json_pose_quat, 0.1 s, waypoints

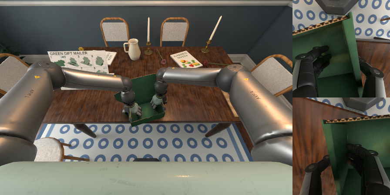R 540 -90 788, 1 -2 -100, -32 95 -2, 25, tips 0 -21 144, 23 22 146, 0 21 147, -23 21 146. L 478 95 779, 1 -2 -100, 1 100 -2, 56, tips 0 41 145, 23 -40 146, 0 -33 146, -23 -39 146. Base. Head 0 55. Camera 127 1 1498, 57 0 -82, 0 -100 0
{"right": {"position": [0.540, -0.090, 0.788], "rotation": [0.005, -0.161, 0.987, -0.011], "gripper": 0.025, "thumb": [0.000, -0.021, 0.144], "index": [0.023, 0.022, 0.146], "middle": [0.000, 0.021, 0.147], "ring": [-0.023, 0.021, 0.146]}, "left": {"position": [0.478, 0.095, 0.779], "rotation": [0.003, 0.006, 1.000, -0.010], "gripper": 0.056, "thumb": [0.000, 0.041, 0.145], "index": [0.023, -0.040, 0.146], "middle": [0.000, -0.033, 0.146], "ring": [-0.023, -0.039, 0.146]}, "base": [0.000, 0.000, 0.000], "head": [0.001, 0.960]}

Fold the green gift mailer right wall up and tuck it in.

{"right": {"position": [0.543, -0.094, 0.788], "rotation": [0.005, -0.160, 0.987, -0.012], "gripper": 0.009, "thumb": [0.000, -0.014, 0.142], "index": [0.023, 0.017, 0.145], "middle": [0.000, 0.014, 0.146], "ring": [-0.023, 0.016, 0.145]}, "left": {"position": [0.472, 0.097, 0.769], "rotation": [-0.001, 0.011, 1.000, 0.003], "gripper": 0.041, "thumb": [0.000, 0.034, 0.144], "index": [0.023, -0.040, 0.147], "middle": [0.000, -0.034, 0.147], "ring": [-0.023, -0.039, 0.147]}, "base": [0.000, 0.001, 0.000], "head": [0.002, 0.959]}
